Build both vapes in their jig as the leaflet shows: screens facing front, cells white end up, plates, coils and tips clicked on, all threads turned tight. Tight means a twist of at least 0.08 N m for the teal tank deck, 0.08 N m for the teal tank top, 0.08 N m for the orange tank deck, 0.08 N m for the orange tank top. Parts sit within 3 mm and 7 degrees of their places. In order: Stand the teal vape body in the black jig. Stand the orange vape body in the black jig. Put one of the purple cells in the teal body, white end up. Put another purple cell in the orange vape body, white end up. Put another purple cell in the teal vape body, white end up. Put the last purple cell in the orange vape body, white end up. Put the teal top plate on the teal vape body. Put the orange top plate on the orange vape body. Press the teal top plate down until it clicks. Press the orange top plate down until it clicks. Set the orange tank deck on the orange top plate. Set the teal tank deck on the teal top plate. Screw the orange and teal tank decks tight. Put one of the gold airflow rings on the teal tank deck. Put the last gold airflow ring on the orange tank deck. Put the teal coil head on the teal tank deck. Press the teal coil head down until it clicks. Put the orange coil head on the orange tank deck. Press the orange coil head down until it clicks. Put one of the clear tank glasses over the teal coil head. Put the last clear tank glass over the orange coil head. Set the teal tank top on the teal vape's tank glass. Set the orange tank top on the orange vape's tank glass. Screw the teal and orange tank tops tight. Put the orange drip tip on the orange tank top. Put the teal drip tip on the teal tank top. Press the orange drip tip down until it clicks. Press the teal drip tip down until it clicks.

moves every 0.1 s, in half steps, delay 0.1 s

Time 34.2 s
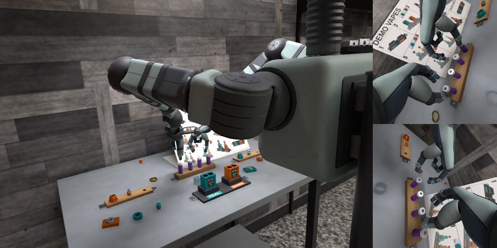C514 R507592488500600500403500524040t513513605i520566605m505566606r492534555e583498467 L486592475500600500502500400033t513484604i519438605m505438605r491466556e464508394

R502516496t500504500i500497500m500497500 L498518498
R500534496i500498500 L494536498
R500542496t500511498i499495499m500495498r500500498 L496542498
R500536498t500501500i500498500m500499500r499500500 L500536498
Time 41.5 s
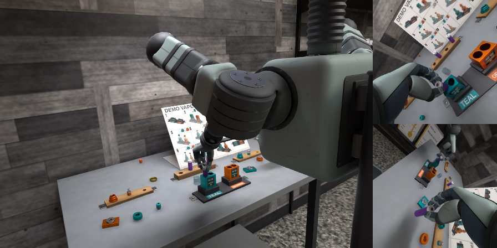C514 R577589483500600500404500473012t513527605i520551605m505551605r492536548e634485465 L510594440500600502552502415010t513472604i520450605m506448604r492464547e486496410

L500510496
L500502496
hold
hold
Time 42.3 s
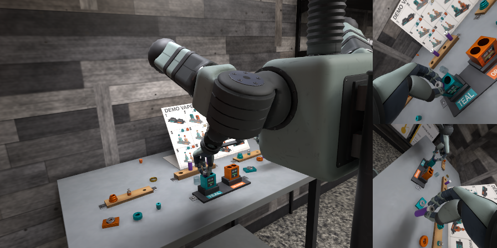C514 R572586479499600499400499492012t513527605i520551605m505551605r492536548e635484464 L510596440500600502552502415014t513474604i521448605m506447605r492464547e486497410

R438472459500556500500 Lt500500499i500499500m500499500
R430468452500564500500 L498496496t500501500i500499500m500499500
R427466450500568500500t501510497i499495498 L494480496500504500500t500504500i500495500m500495500
R427468450500568500500t501511497i499494498m500495498r500500499 L488462491500510500500t500507500i499493500m500493500r500501504e464476464
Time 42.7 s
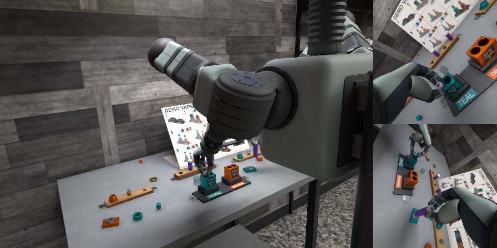C514 R558580470500600500407500537011t513527605i520550605m505551605r492536548e625476461 L509593440500600502550502414019t513476604i521445605m506444605r492464547e485496409

R432472452500562500500 L473468483500526500500t500505500m500495500
R438474455500556502500t501512496 L459484474498540500500r500501504
R444476459500550502500i498494498 L451494471498546500500t500501501r500501504
R456482466500542502500 L451496471500546500500r500501504
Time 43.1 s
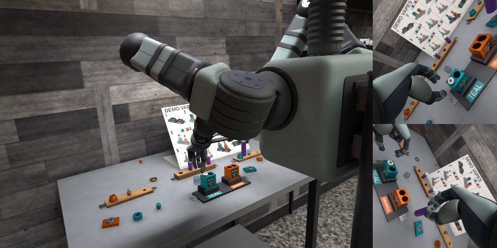C514 R546575462500600500428500569011t513527604i520551605m506551605r492536547e596464447 L500590435500600501525501403028t513481604i520441605m506440605r492466553e465496390

R465486474500536502500m499494498 L453496473500548500500
R473492479500530502500t501513496i499493498 L451496473500552502500r500500502
R477506481498526500500t501514495m499493497 L445494471500560502500
R483520485498522500500e451522487 L438494467500566500500
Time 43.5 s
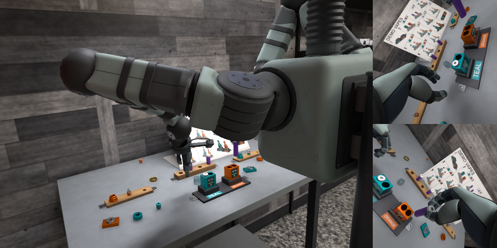C514 R540575458500600500442500582011t513527604i520550605m505551606r492536547e580463433 L491589430500600501492501400028t513481605i520441605m506440605r492466555e450506358

R488528491500514500500t501513496e463530514 L432494464500570500500
R496528496t501512496m500494497 L432496464500568500500
R502514500500502500500 L438496467500564500500
L449496471498556500500
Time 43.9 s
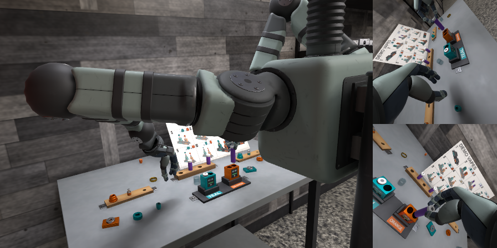C514 R538580457500600500448500585011t513527604i520550605m505551605r492536547e574467435 L476589423501600501447501415028t513481605i520441605m506440605r492466555e449511341

L463496476498542500500
R504500498t501513496i498493497 L479496485500526502500
L492498494500512502500
hold
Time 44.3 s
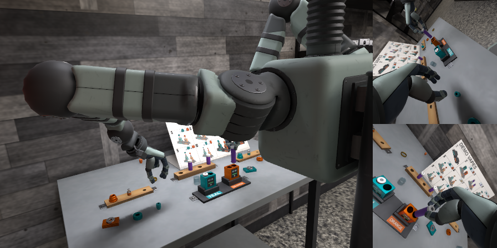C514 R538580457500600500448500585011t513527604i520550605m505551605r492536547e574467435 L470588419500600501430501429028t513481605i520441605m506440605r492466555e449510341

hold
Ri499493498m500495498
Rm500494498
hold
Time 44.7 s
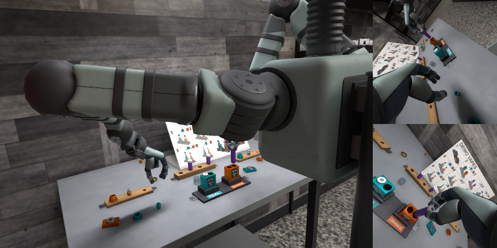C514 R538580457500600500448500585011t513527604i520551605m505551605r492536547e574467435 L470588419500600500430500429028t513481605i520441605m506440605r492466555e449510341

R504498500 L504498500
R506498500t501512496 L506498500
Rt500511497m500495498
Ri499494498 L504498500
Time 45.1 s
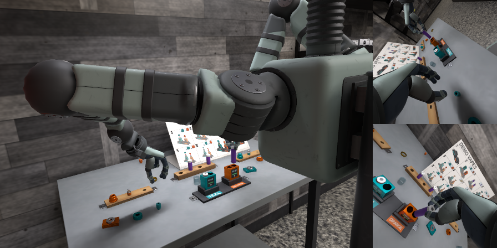C514 R539580457500600500448500585011t513527604i520551605m505551605r492536547e574467435 L470588419500600500430500429028t513481605i520441605m506440605r492466555e449510342

Rt500510497
R502500500t501510497
R504508500502500502500t501509497i499495498m501496498
R504514498504500502500e483518511
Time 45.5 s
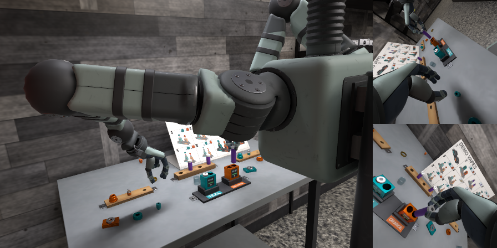C514 R539580457500600501448499585011t512527604i520550605m505551605r492536547e574468435 L470588420500600500430500429028t513481605i520441605m506440605r492466555e449510342

R504514498504500500500e487520517
Rt501511497e497516520
R504506500t501513496i498493498m499494498
R504506498t502514496
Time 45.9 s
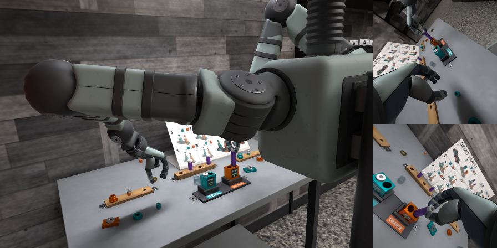C514 R539582458500600503448498585011t512527604i520550605m506551605r492536547e572471438 L470588420500600500430500429028t513481605i520441605m506440605r492466555e449510342

R504508498
R502508498
R502506498t501512496
Rt501510497i499493498
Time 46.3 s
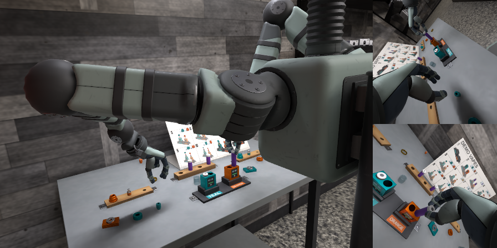C514 R539584457500600503448498585011t513528604i519551605m505551606r492536547e571472438 L470588420500600500430500429028t513481605i520441605m506440605r492466555e449510342

Ri499494498m500495498
Rt501509497
R504500498t501508497i499495498m500496498
R502514498e493518518
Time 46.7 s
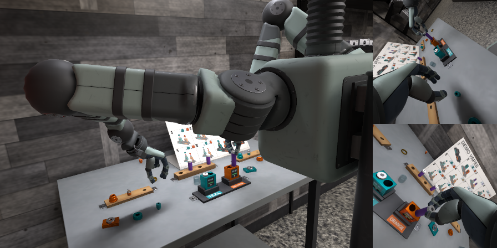C514 R539585457500600503448498585011t513527604i520550605m505551605r492536547e571472438 L471588420500600500430500429028t513481605i520441605m506440605r492466555e449510342

R502530500t501510497e488538535
R502542500t501514496i499493498m500494498e480548535
R504546500t501515496e478552531
R504536498m500493497e485544527
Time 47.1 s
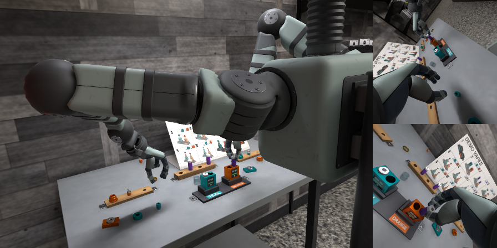C514 R539592457500600502448498585011t513528604i520551605m505551606r492536547e567481445 L470588420500600500430500429028t513481605i520441605m506440605r492466555e449510342

R504522498t501513496i499492497e495532524
R504510498t501511496i499493497m500494497e497518514
Rt501509497i499494498m500495498e500510506 Le498506502
hold
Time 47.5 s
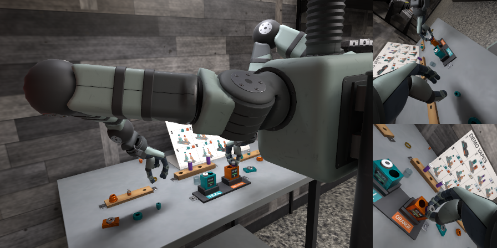C514 R539596457500600503448498585011t513527604i520550605m505551605r492536547e566485448 L471588420500600500430500429028t513481605i520441605m506440605r492466555e449510342

Rt501511497
Rt501509497i499495498 L504498502500498500500t500501500i500499500m500499501
Rt500503499i500498499m500498499 L511500517500494500500t500503500i500497500m500497501
Rt500499500i500501500m500501500 L518500535500486500500m500498500
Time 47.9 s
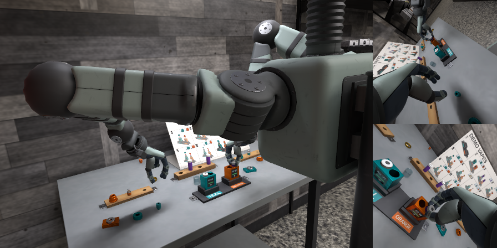C514 R539596457500600503448498585012t513526604i521551605m505551605r492536547e566485448 L471589422500600500432500427031t513482605i520439605m506439606r492466555e449510343

L529502560500478500500
Rt500499500i500501500m500501500 L540504582500470500500
Rt500499500i500501500m500501500 L547504597500464500500
R502496500t500497500i500503500m500503500 L549504603500460500500
